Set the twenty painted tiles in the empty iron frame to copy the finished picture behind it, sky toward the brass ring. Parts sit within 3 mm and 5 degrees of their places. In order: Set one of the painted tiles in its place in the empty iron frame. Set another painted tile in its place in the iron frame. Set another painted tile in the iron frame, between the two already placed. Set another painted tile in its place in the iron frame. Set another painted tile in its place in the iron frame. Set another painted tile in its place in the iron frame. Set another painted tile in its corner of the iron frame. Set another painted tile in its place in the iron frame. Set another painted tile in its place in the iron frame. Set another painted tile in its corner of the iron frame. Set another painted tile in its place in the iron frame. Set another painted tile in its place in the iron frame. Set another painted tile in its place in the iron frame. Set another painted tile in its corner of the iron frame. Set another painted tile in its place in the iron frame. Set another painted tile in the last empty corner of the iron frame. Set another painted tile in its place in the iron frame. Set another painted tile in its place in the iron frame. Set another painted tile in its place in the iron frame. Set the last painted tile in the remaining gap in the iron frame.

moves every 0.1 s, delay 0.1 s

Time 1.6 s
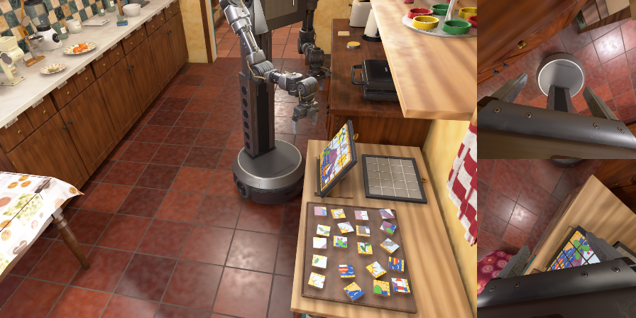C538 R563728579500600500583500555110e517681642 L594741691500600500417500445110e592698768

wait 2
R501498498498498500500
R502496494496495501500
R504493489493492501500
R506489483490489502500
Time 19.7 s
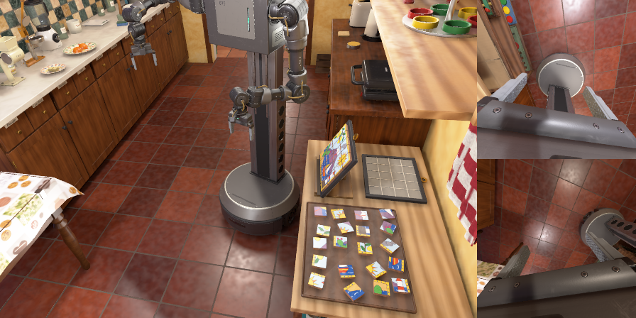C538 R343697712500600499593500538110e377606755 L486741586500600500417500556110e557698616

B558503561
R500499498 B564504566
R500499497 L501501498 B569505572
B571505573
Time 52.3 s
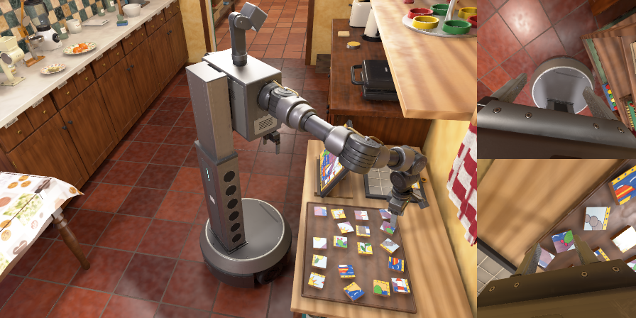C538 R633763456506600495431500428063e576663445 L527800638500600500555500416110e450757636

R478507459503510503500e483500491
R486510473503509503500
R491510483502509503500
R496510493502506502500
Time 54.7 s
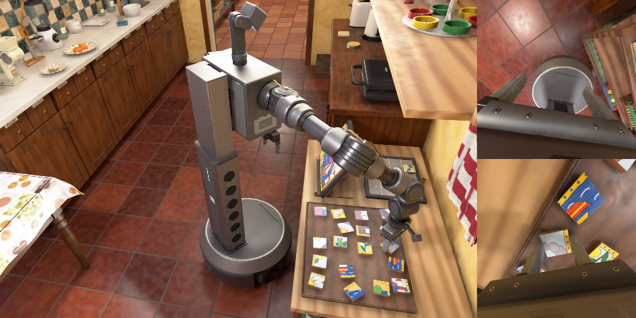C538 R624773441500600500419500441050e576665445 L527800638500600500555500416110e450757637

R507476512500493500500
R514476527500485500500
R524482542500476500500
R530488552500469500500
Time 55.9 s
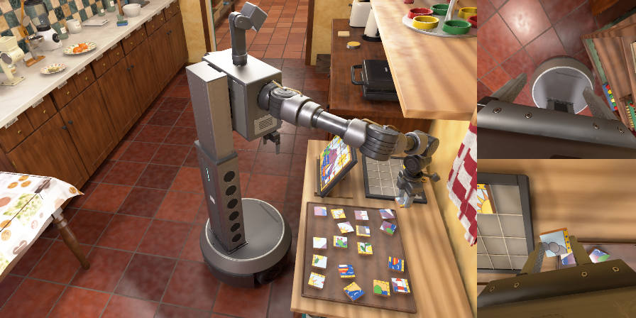C538 R655763492500600499517499401050e605668469 L527800638500600500555500416110e450757637

R532500557501464500500
R533500557501464499500
R533500557500464499500
R532501557500464499500
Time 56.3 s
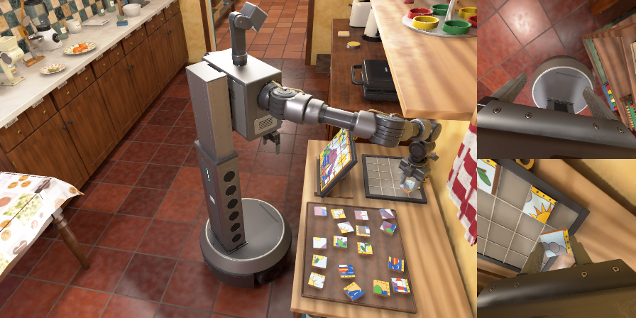C538 R668764513500600500560500420050e617670489 L527800638500600500555500416110e450757637

R529502553499464500500
R526504545500465500500
R520506534500467499500
R514508523500470499500
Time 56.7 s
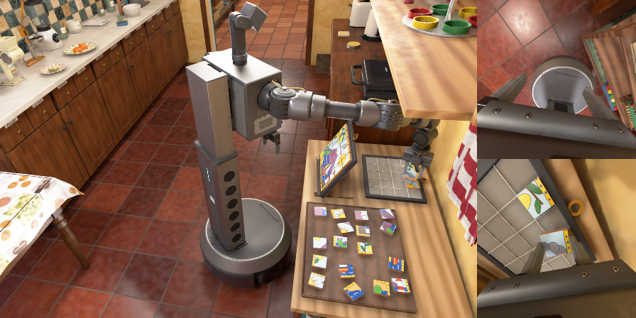C538 R679765531500600500589500455050e625672513 L527800638500600500555500416110e450757637

R506509512500477499500
R502509505500485500500
R500507500500492500500
R500504500
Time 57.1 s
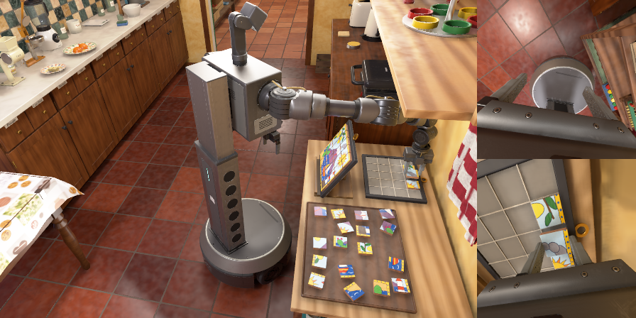C538 R680769534500600500598500478050e625674519 L527800638500600500555500416110e450757637

hold
R500500500
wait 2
R500504500
R500508500
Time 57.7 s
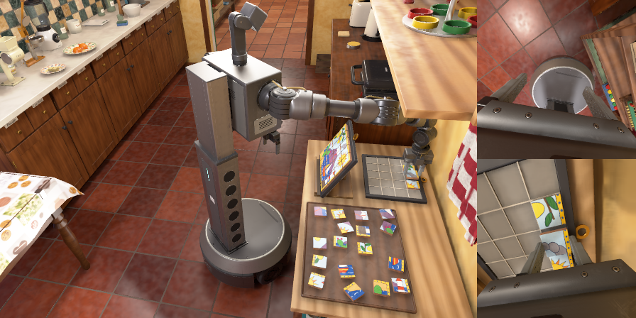C538 R681769534500600500598500478050e625675520 L527800638500600500555500416110e450757637

R500510500
R500508500
R499505501
R500502501500500500511
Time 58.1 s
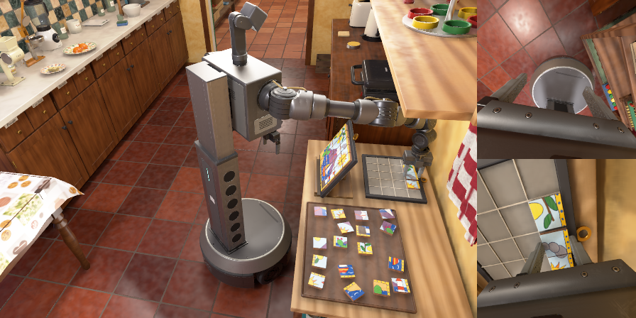C538 R681773534500600500598500478050e625677521 L527800638500600500555500416110e450757637

R500501500
hold
hold
hold
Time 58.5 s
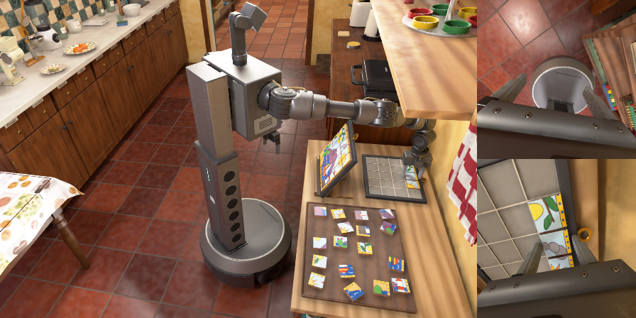C538 R681773534500600500597500478061e625677522 L527800638500600500555500416110e450757637

hold
R500491500
R498482498
R493476486500501500500
R485477471500501501503
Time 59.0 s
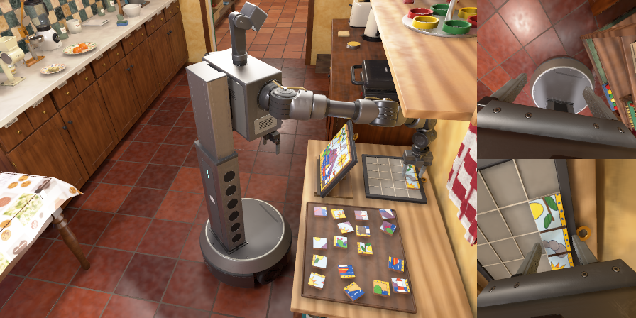C538 R680769533500600500598500478061e625673517 L527800638500600500555500416110e450757637

R477481453500502501500e489476437
R471487443
R467494437500502500500
R466497437500502500500
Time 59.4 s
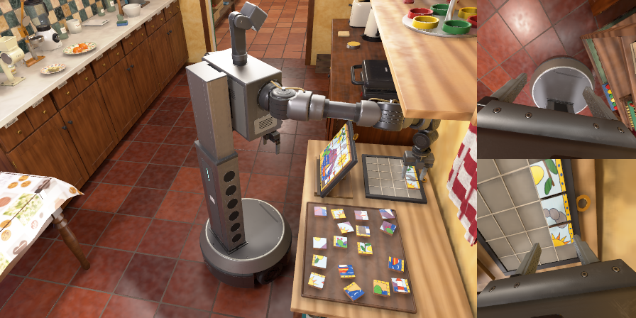C538 R671763516500600500597500476064e619666491 L527800638500600500555500416110e450757637

R466499437500502500500
R466499437500502500500
R466500437500502501500
R466500437500503501500
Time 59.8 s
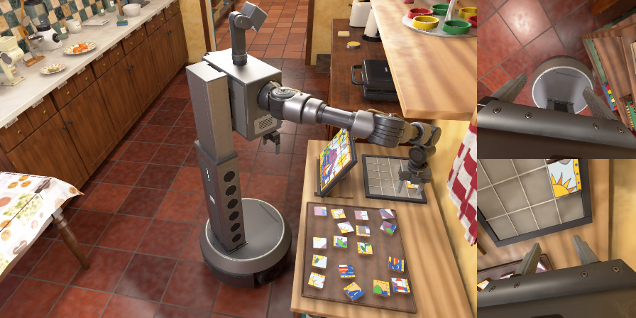C538 R658762492501600500596499473064e605665469 L527800638500600500555500416110e450757636

R466500436
R467500437500502500500
R467500436500502500500
R468500436500502500500
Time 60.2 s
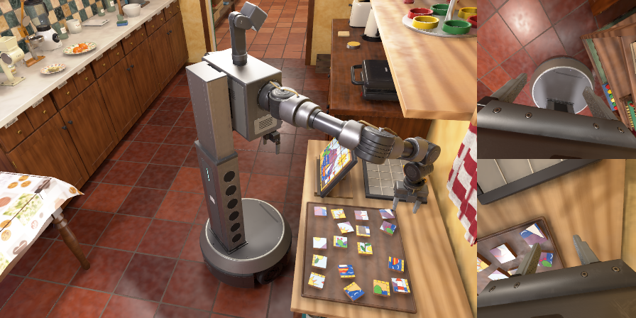C538 R644762469500600500596500470064e590666454 L527800638500600500555500416110e450757636

R470500435500502500500
R471500435500502500500e466505478
R472501434500503500500e472505481
R474504437e479502487
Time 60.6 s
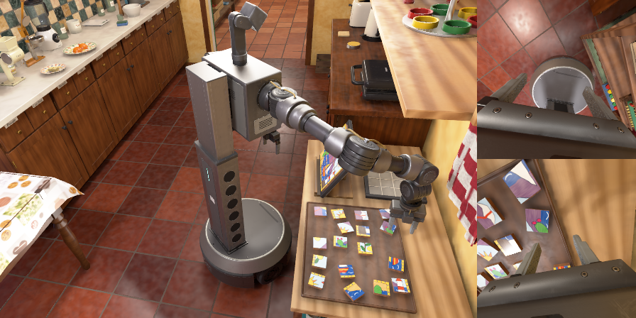C538 R632762444500600500595500468064e576667445 L527800638500600500555500416110e450757637

R478506443499502501500e489497495
R484507454499502500500e497495498
R491509470499502500500e505495501
R495510482500502500500e506497504
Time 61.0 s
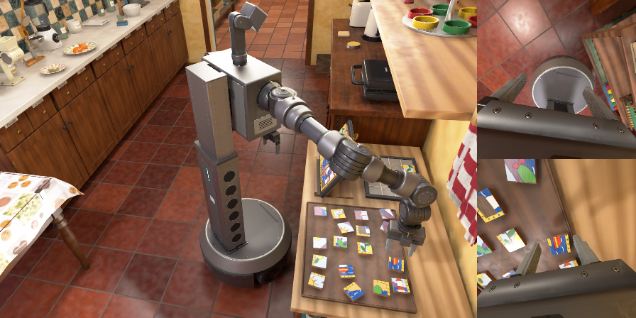C538 R624765424500600500594500465064e574666444 L527800638500600500555500416110e450757637

R498510493e507498504
R499507497e504498503
hold
hold
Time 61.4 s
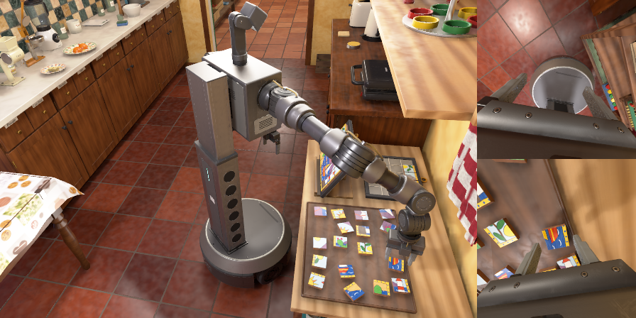C538 R623768421499600500593501464064e576665445 L527800638500600500555500416110e450757637

hold
hold
R500507501
R500513501499501499500
R499515501
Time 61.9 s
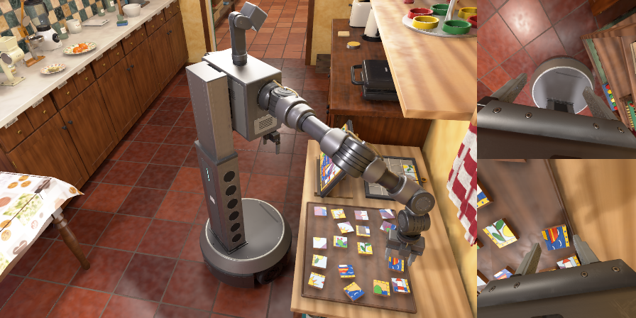C538 R623770421500600500593500464064e577665445 L527800638500600500555500416110e450757637

R499512500500500500483e507500504
R499508500500500500500e507499503
R500505500e504498504
hold
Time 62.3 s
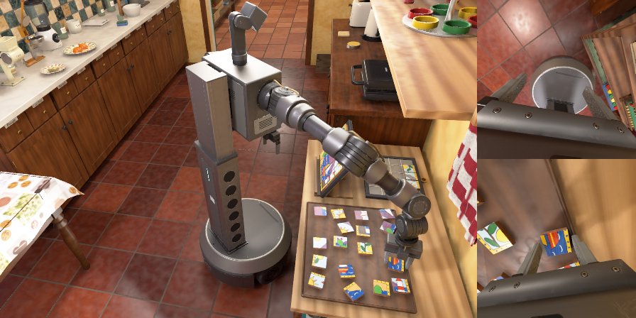C538 R623774421500600500593500463050e579665446 L527800638500600500555500416110e450757637

R500501500500500500495
hold
hold
R500492500
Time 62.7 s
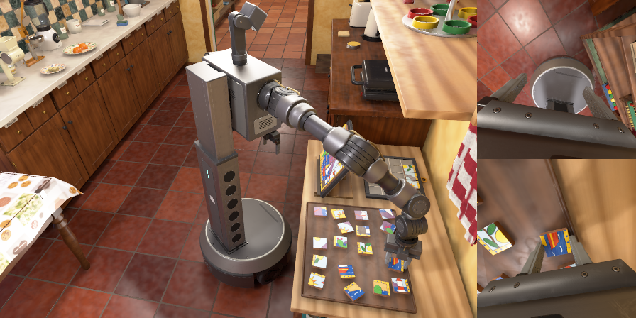C538 R623774421500600499593500463050e579665446 L527800638500600500555500416110e450757637

R501483503500501500500
R502477515500508500500
R503476531501516500500
R505481546500526500500
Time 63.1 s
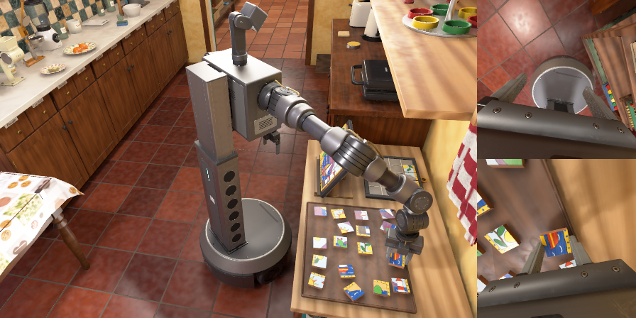C538 R624767426500600500589500454050e575663444 L527800638500600500555500416110e450757637

R506488554500534500500
R508494559500538500500
R507497559501539500500
R507498559501539500500
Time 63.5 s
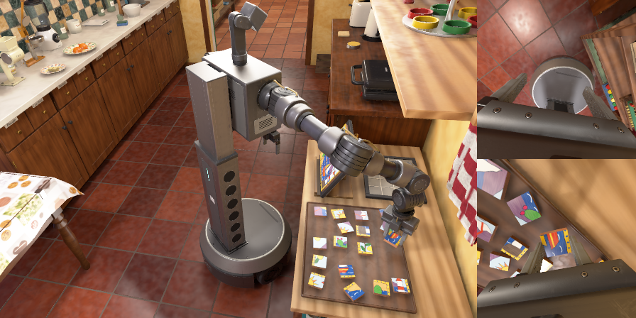C538 R627764447500600499559499419050e574663444 L527800638500600500555500416110e450757637

R506500559500539500500
R507500560500540500500
R507500561500539500500
R507500560501539500500
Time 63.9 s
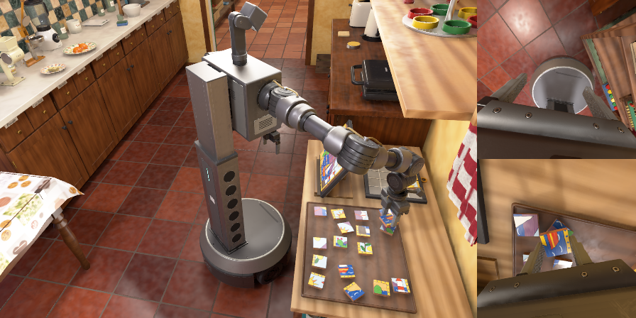C538 R630764470500600499512499401050e582664448 L527800638500600500555500416110e450757637

R507500559501539500500
R507499558500540500500
R507499559500539501500
R506500559500539501500e533504531
